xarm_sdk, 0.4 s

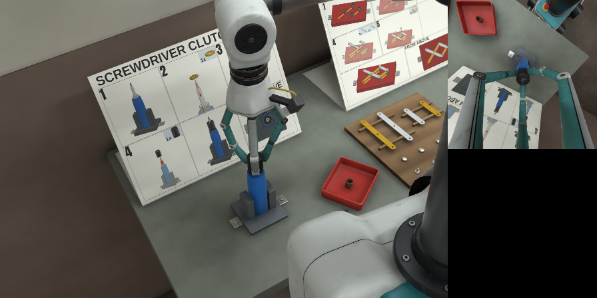R 433 9 159, 1 0 -100, -15 99 0, 25, tips 0 -18 199, 18 10 199, -16 10 199. Camera -134 211 816, 68 -17 -71, -34 -93 -10
arm.set_servo_cartesian([433.4, 9.5, 159.4, 180.0, 0.3, -171.3])
arm.set_gripper_position(122)
arm.move_thumb(0.0, -17.8, 198.7)
arm.move_index(17.7, 9.9, 199.0)
arm.move_middle(-15.6, 10.2, 199.4)

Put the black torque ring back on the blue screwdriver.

arm.set_servo_cartesian([433.3, 9.6, 158.7, 180.0, 0.2, -172.5])
arm.set_gripper_position(163)
arm.move_thumb(0.0, -23.1, 198.7)
arm.move_index(20.9, 12.3, 199.0)
arm.move_middle(-20.0, 12.9, 199.4)
